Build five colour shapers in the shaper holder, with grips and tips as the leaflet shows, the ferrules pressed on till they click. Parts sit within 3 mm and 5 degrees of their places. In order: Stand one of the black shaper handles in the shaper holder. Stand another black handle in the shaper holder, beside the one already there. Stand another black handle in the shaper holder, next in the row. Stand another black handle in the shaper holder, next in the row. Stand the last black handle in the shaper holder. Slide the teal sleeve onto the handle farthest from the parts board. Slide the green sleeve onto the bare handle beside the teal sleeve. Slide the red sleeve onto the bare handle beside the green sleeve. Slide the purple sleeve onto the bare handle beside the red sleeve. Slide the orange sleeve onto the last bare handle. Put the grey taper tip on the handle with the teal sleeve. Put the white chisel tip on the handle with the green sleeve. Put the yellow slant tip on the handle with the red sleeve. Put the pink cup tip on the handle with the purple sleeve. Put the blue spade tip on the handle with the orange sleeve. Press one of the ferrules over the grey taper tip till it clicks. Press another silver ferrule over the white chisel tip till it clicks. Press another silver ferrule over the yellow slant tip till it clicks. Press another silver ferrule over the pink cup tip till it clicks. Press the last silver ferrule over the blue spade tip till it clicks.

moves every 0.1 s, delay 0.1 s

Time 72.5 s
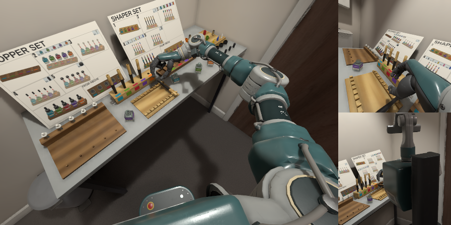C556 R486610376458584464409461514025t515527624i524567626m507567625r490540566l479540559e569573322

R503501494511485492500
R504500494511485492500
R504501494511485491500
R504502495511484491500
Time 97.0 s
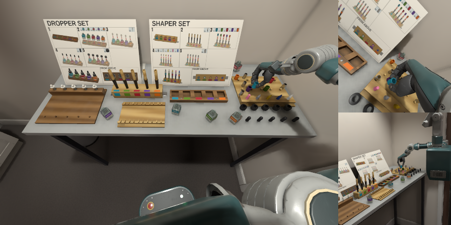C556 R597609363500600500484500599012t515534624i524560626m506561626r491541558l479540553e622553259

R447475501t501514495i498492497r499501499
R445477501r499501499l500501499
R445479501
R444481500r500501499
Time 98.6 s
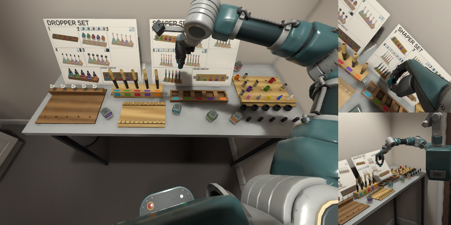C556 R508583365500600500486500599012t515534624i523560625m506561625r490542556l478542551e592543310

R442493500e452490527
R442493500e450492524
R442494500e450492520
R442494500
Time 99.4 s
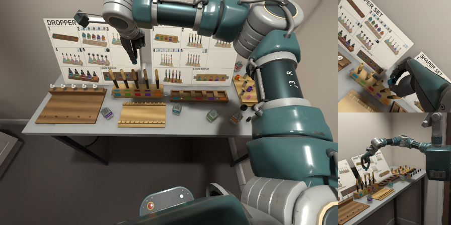C556 R462579367500600499487501599012t515534624i523560625m506561625r490542556l478542551e551536327

R444498500501500500500e444497499
R448499500
R458499500
R470499499
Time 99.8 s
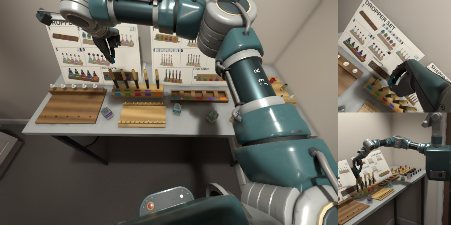C556 R440579367500600499487501599012t515534624i523560625m506561625r490542556l478542551e529535327

R484499499
hold
hold
hold
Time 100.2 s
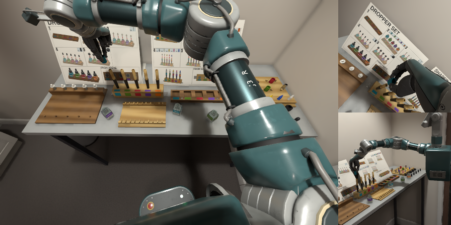C556 R435578367500600500487500599012t515534624i523560625m506561625r490542556l478542551e521535326

hold
hold
R500501499
hold
hold
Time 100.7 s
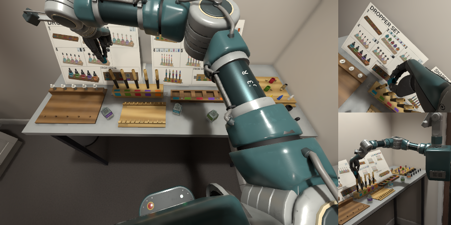C556 R435579367500600500487500599012t515534624i523560625m506561625r490542556l478542551e521536326

hold
R502507499
R503515499
R503518499
R501515499
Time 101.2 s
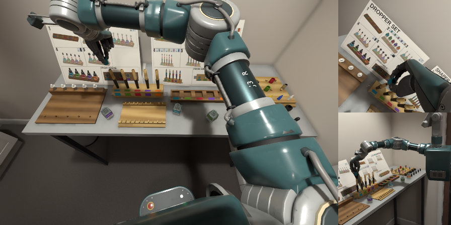C556 R436582367500600500487500599012t515534624i523560625m506561625r490542556l478542551e522537327

R501512499
R500511499
R500509499e500501500
R499507499e498501500
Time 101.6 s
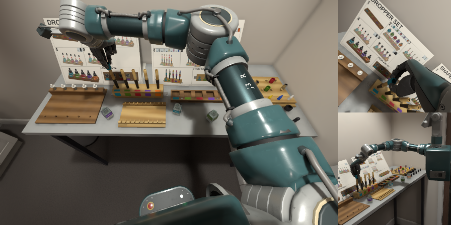C556 R436587367499600500487500599012t515534624i523560625m506561625r490542556l478542551e523540327

hold
R499501498
hold
hold
hold
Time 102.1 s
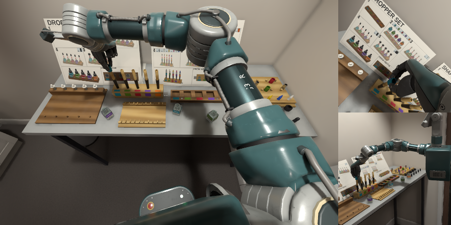C556 R436589367499600500487500599012t515534624i523560625m506561625r490542556l478542551e522541327

R500508499
R500516499t500514496i499493498m500492497r500501500
R500524499
R500524498
R499520498
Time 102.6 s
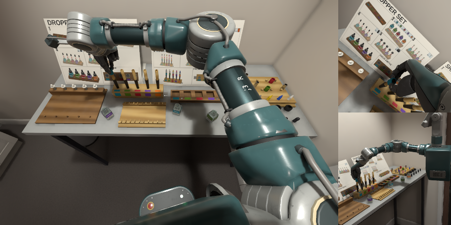C556 R436595367500600500487500599012t515533624i523560625m507561626r490543556l478542551e523544328

R499513498
R499506499
hold
R500500499
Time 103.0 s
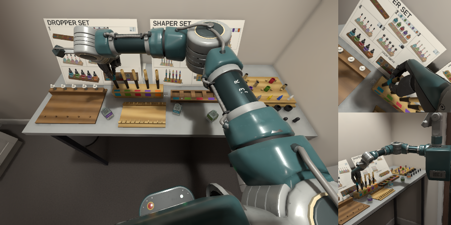C556 R436601367499600500487500599012t515533624i523560625m507561626r490543556l478542551e523547328

hold
hold
Rt500507498i500497499m500496498
R500500499500501500500t500499500i500499500m500499500
Ri500501500m500501500
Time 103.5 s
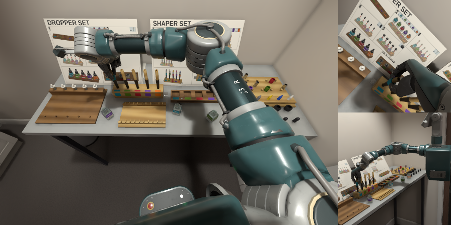C556 R436601367499600500487500599013t515533624i524560625m507561626r490543556l478542551e523547328

Rt500499500i500502500m500502500
Rt500499500i500503500m500503500
Rt500498500i500503500m500503500
Rt500492500i500508500m500507500r500498503l500500502
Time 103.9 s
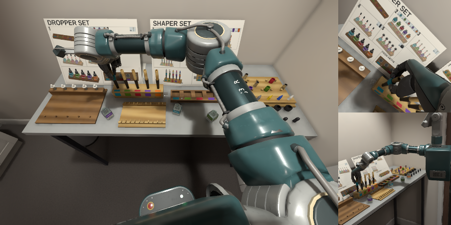C556 R436601367499600500488500599017t515531625i524563626m507564626r490543556l478542551e522547328

R499497499t500493500r500499503l500499503
R499486499r500498506l501498506
R499473498i500501500r500500504e500483498
R501467498r500500502l500500503e501480498
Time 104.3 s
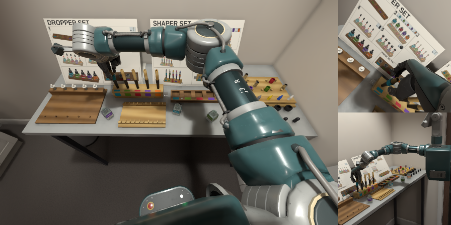C556 R436598367499600500488500599031t515524625i524570626m507570626r490541561l479540556e522546328

R503469498r500500502l500500502
R511476499500501499500
R521482500500502499500r500500502
R536487500500503500500r500500502l500500501
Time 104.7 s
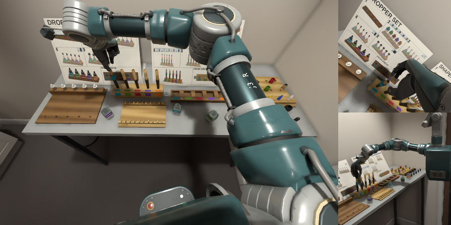C556 R439587367500600500489500599031t515524625i524570626m507570626r490541564l479539558e524539328

R547490500
R555492501500503500500r500499501e551496501
R557495500r500499501e552497498
R556498500499502499500e551499495
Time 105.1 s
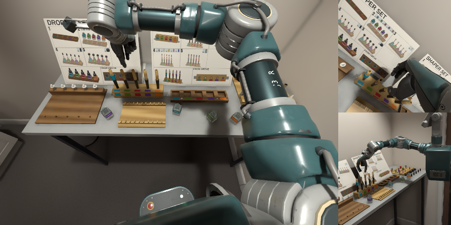C556 R458583368499600501493499600031t515524625i524570626m507570626r490541566l478540559e540538329

R556500500499502499500e552503492
R556501501500502500500e550504489
R557501500500502500500e552504485
R557502500500502500500
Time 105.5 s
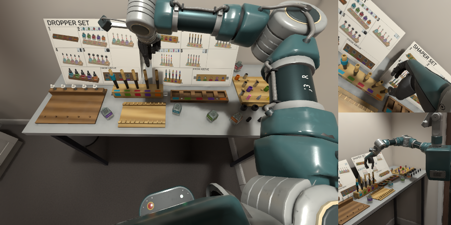C556 R481583368499600500495500600031t515524625i524570626m507570626r490540566l478540559e562538325

R556502500500502499500
R556504500500502499500
R556505500500502499500
R557505500500502500500e542507471
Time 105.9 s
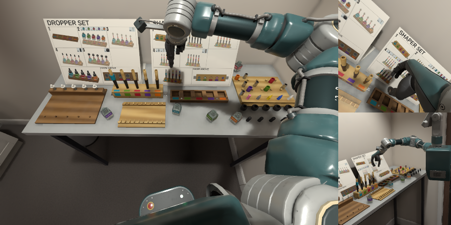C556 R504585369500600500498500600031t515524625i524570626m507570626r490540566l478540559e582541317

R556506500e541507468
R556506500500502500500e539508466
R556507500
R556508501500502499500
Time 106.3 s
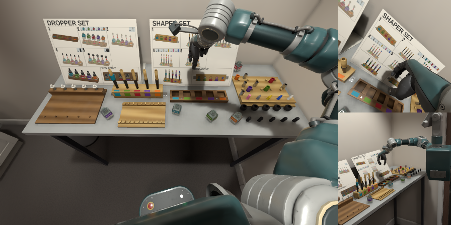C556 R527587370499600500501500600031t515524625i524570626m507570626r490540566l478540559e598544305

R556509500
R556509500500502500500
R556509500500502500500
R556510500500502499500
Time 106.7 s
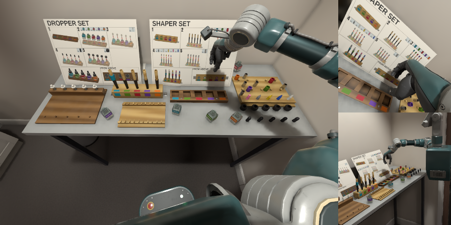C556 R550591370499600500503500600031t515524625i524570626m507570626r490540566l478540559e610548291

R556512500500502499500
R555513500
R555514500500502500500
R555514500
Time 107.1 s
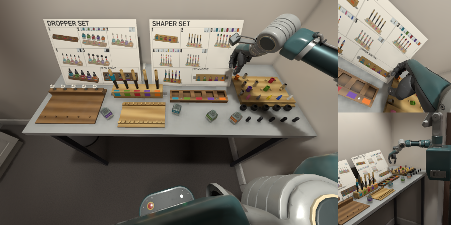C556 R572596371500600500505500600031t515524625i524570626m507570626r490540566l478540559e617551278

R555515500500502500500
R554516500
R553518500
R553520500501502499500
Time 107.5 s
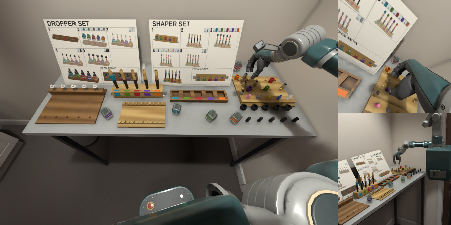C556 R595603372499600499507501600031t515524625i524570626m507570626r490540566l478540559e620553269

R552521499
R550522499500502499500
R546521500
R535518500500501500500
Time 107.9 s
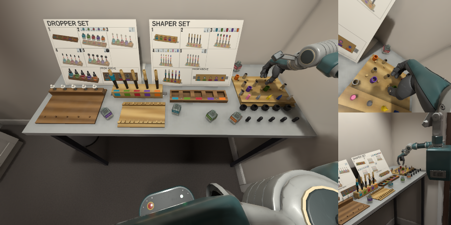C556 R616612372500600499509501600031t515524625i524570626m507570626r490540566l478540559e620553266

R525514499
R512506499
hold
R499499499
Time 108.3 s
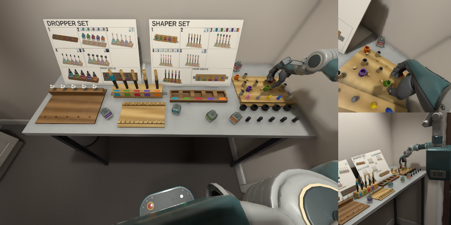C556 R625617372499600499510501600031t515524625i524570626m507570626r490540566l478540559e620553267

hold
hold
R499507498t500503500i500497500m499497500
R498514498501501500500t501506499i500497499m499497499r500500499
R498517498t500503500i500497500r499500500
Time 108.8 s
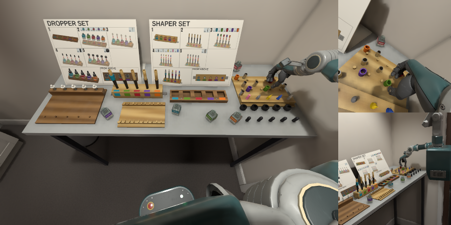C556 R625619372500600499510501600028t515525625i524568626m506569626r490540566l478540559e620553267

R499514499t500502500m500498500
R499511499t500506498i499497499m500496499r500500499l501500499
R499509499t500501500i500499500m501500500r501500500l501500500
Rt500505499i500497499m500499499r500500499
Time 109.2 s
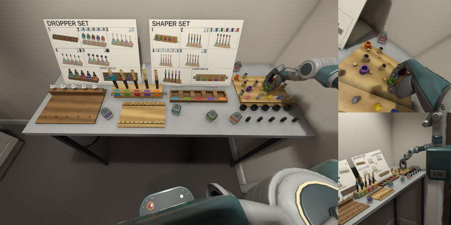C556 R625625372499600500511500599019t515531623i523565625m506565625r490540565l479540559e620553268

Rt500498501i500500501m500500501r500500501
Rt500502500i500499500m500498500r499500500
Rt500499501m500499501r500500501
Rt500503500i500495500m500495500
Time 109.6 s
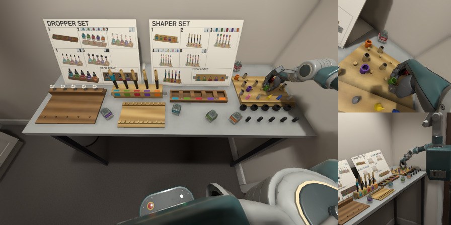C556 R625626372499600500511500599018t515531624i524564625m506565625r490540566l479540559e620554269

Rt500504500i500496500
Ri500496500m500495500
Rt500501500i500499500m500499500
Rt501506498i499497499m500497499r500500499
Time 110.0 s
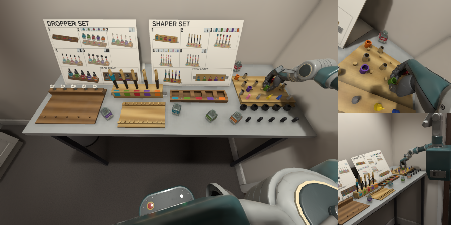C556 R625626372499600500511500599014t515532625i524561626m506561626r490540566l479539559e620554269

Rt501512496i499494498m500495497r500500497l500500497
Rt502515495i499493498m500494497
R498494498r500500497
R498485498i498492497m499493497r500500497l501501498
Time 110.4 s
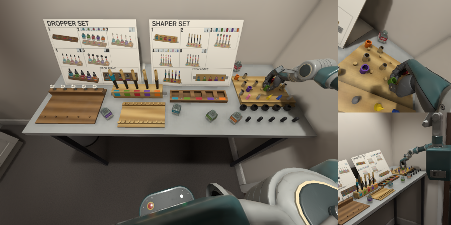C556 R625626372499600500511500599012t515534624i524561626m507560625r490540563l479540557e620554269

R493478499t501513496r500500497l501501498
R485475498r500500497l500501498
R474473498
R462472498r500501497l500500498
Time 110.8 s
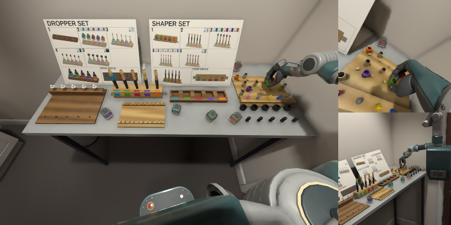C556 R621617372500600500511500599012t515534624i523561625m506560625r490540560l479541554e620553267

R453473498
R448474498l500501498
R446476498i499493498r500501498
R445479499
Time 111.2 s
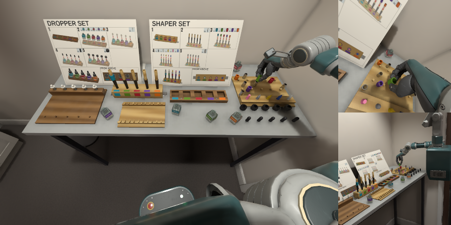C556 R603607372500600500511500599012t515534624i523561625m506560625r490541557l478541552e620552266

R445481498
R445482498i499492498r499502499l500500499
R444482498
R443484498
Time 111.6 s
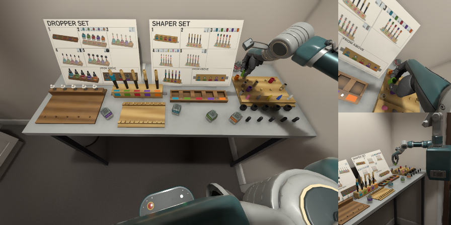C556 R581599371500600500511500599012t515534624i524561626m506560625r490542556l478542551e619552272

R443485498
R443486498
R443486498
R443487497
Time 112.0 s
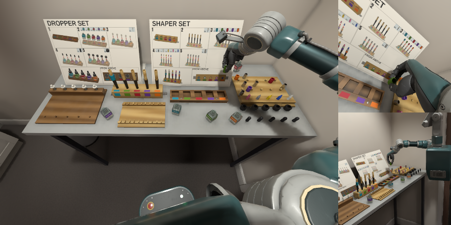C556 R558594371500600500511500599012t515534624i524560626m506560625r490543556l478542551e614553284

R443488497
R443489498
R442489498
R442489497
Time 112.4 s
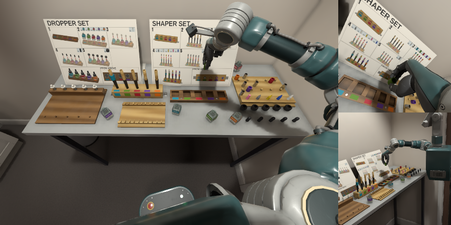C556 R536589370500600500511500599012t515534624i524560626m506560625r490543556l478542551e604553298

R442490497500499500500
R443491497
R443492498
R442492498
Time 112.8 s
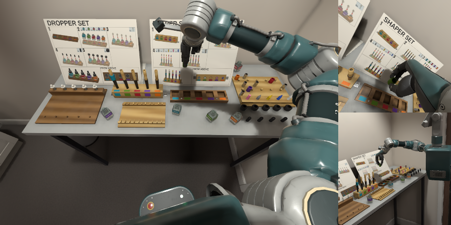C556 R513585369500600500510500599012t515534624i524560626m506560625r490543556l478542551e589553313

R442492498
R442493497
R442494497
R442495497e454464512
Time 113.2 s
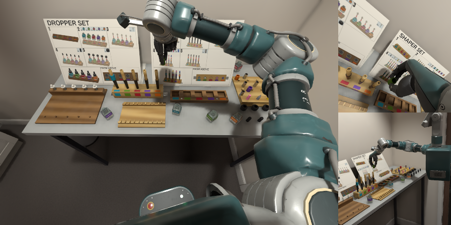C556 R490582369500600500510500599012t515534624i524560626m506560625r490543556l478542551e570552324

R443495497
R444493498
R443497497
R445496498500500501500e447495502
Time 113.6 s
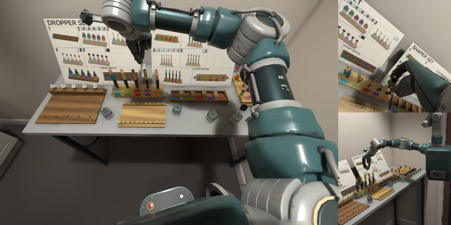C556 R467580368501600500510500599012t515534624i524560626m506560625r490543556l478542551e549542329

R453497497
R464497497
R477498498
hold
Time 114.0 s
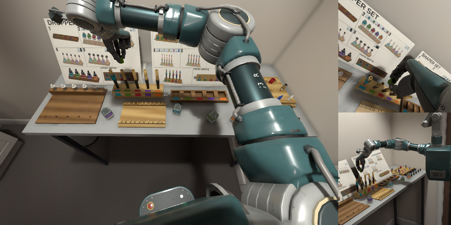C556 R450580368500600500510500599012t515534624i524560626m506560625r490543556l478542551e531540329

Rm500494498
R500500499
hold
R499501498
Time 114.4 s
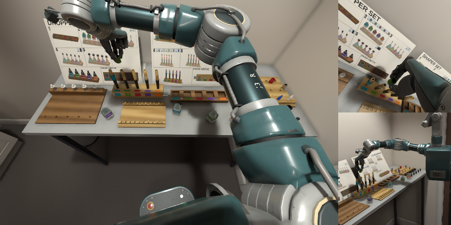C556 R449580368500600500510500599012t515534624i524560626m506560625r490543556l478542551e528540328

R500508497501500502500
R501515497502500504500
R501518498502500504500
R501516498502500503500
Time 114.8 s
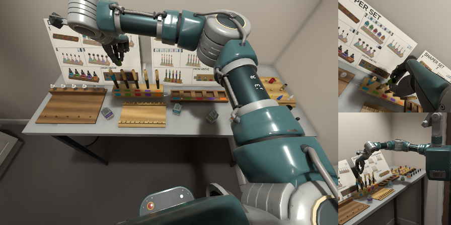C556 R449584368496600502510499599012t515534624i524560626m506560625r490543556l478542551e530542329

R500513498
R499511498
R499508499
R499507499
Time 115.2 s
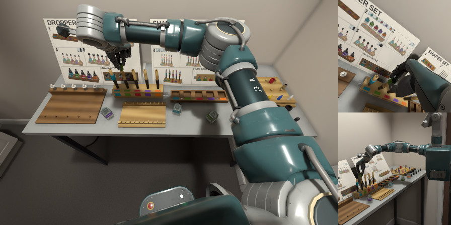C556 R449589367494600503510498599012t515534624i524560626m506560625r490543556l478542551e532546329

R500504499
hold
hold
hold
R499507499e499501500
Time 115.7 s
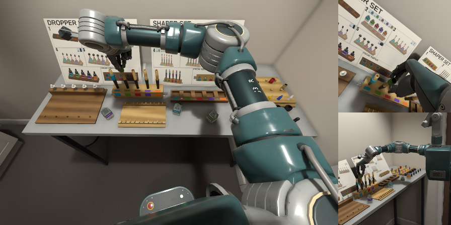C556 R449590367494600503510498599012t515534624i524560626m506560625r490543556l478542551e532547330

R499516499
R499523498i498491497
R499524498
R499520499
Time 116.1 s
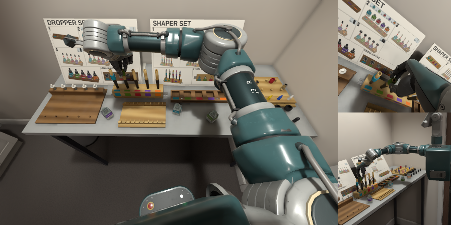C556 R449597367494600503510498599012t515534624i524560626m506560625r490543556l478542551e532549330

R500514499
hold
hold
R499500499
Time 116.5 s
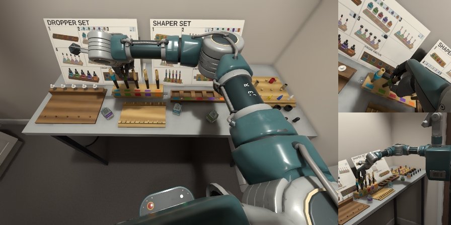C556 R449602367494600503510498599012t515534624i523560626m506560625r490543556l478542551e532553330

hold
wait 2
Rt501510497i499494498m500496498
R500500499500501500500t500503499i500498499m500498499
Rt500499500i500501500m500501500
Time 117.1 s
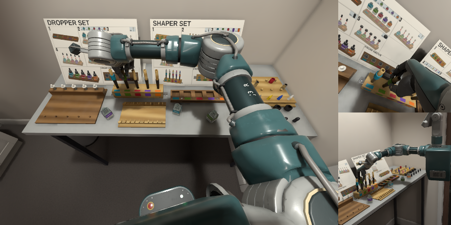C556 R449602367494600503510498599012t515533624i523560626m506560625r490543556l478542551e532553330

Rt500499500i500501500m500501500
Rt500499500i500502500m500502500
Rt500498500i500503500m500503500
Rt500494500i500506500m500506500r500499501l500499501
R499498498t501493500i500507500m500507500r500499502
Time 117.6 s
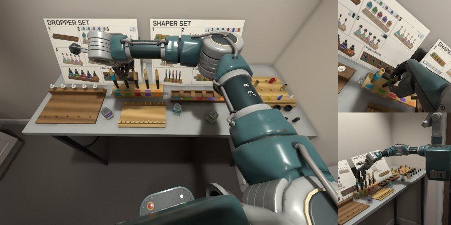C556 R449602368494600503511498599017t514531624i524563626m506563625r490543556l478542551e532553330

R499486498r500498506l501498505
R499473499r500499504l501499504e499486500
R500467499r500497504l501499506e500481499
R503470499r500498503
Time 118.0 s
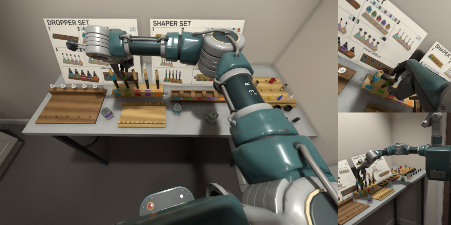C556 R449598367494600503511498599030t515524624i524570626m506570625r490541560l478540555e532551330

R511477500500499499500r500499503l501499503
R521480502
R536487502r500501502l500500501
R547489503499500499500
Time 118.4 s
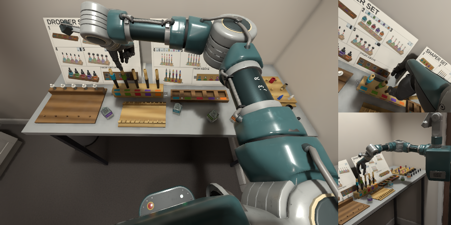C556 R453586368495600503510498599031t515524624i524570626m506570625r490539564l479539559e536544330

R554492505e548497496
R556495505r500500501e552497492
R556498504500500499500
R556500504
